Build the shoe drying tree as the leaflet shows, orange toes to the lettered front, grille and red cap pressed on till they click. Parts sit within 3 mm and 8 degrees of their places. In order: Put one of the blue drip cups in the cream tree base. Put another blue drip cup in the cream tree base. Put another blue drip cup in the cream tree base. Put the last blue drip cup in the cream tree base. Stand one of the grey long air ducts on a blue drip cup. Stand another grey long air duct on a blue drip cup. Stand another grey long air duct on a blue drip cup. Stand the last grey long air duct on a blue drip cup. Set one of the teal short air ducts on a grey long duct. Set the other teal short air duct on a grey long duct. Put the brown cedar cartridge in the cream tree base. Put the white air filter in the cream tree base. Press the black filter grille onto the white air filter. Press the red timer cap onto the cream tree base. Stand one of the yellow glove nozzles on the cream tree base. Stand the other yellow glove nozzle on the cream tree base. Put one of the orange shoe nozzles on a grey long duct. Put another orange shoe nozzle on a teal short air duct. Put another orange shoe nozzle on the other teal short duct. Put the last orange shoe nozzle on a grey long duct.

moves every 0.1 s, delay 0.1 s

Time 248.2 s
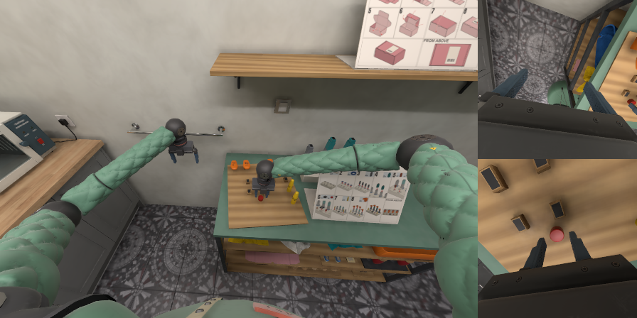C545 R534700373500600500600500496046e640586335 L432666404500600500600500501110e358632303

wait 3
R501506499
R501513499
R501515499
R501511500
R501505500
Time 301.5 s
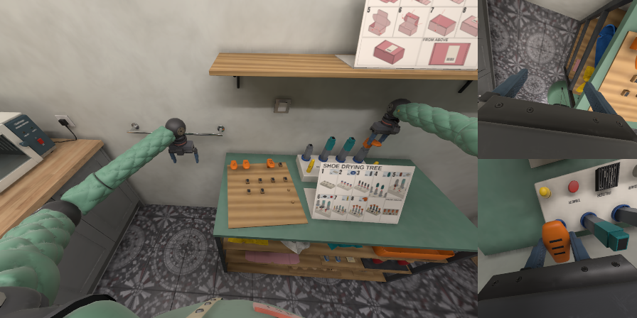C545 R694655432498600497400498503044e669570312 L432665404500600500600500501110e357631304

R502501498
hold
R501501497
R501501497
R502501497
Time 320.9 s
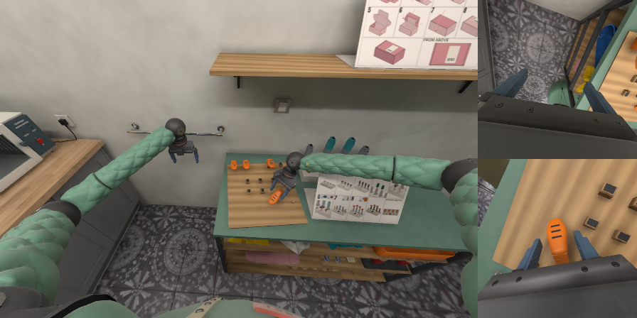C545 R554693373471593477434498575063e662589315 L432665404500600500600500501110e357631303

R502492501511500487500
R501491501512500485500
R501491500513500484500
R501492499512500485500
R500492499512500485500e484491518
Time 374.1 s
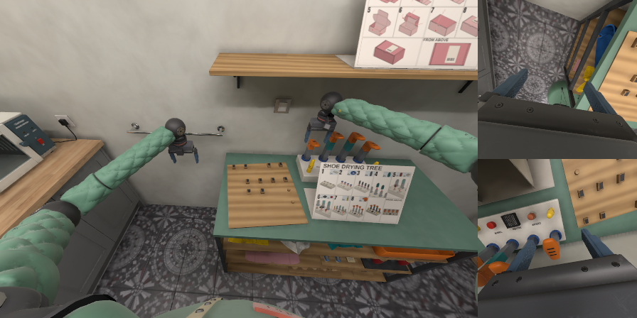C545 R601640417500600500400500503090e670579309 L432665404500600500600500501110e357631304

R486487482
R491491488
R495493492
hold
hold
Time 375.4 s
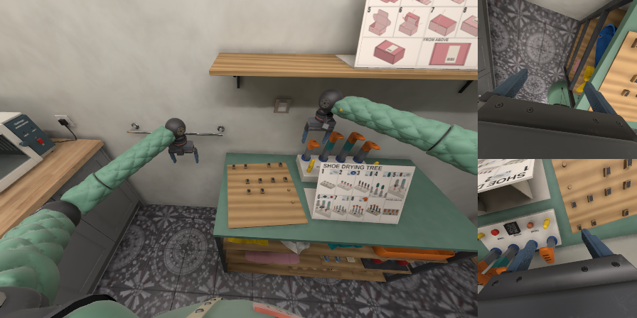C545 R596635410500600500400500504090e671578308 L432665404500600500600500501110e357631303

done
